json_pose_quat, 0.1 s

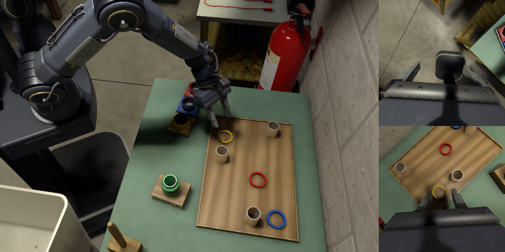R 512 -394 120, 15 -48 -87, -96 -28 -1, 49. L 416 158 243, 0 0 -100, 0 -100 0, 110. Base. Camera 168 -881 870, 25 54 -80, 90 -43 -1
{"right": {"position": [0.512, -0.394, 0.120], "rotation": [0.152, 0.771, -0.581, 0.210], "gripper": 0.049}, "left": {"position": [0.416, 0.158, 0.243], "rotation": [0.000, 1.000, 0.000, -0.001], "gripper": 0.110}, "base": [0.000, 0.000, 0.000]}

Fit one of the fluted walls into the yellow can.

{"right": {"position": [0.502, -0.449, 0.121], "rotation": [0.152, 0.771, -0.582, 0.211]}, "left": {"rotation": [0.000, 1.000, 0.000, 0.000]}}
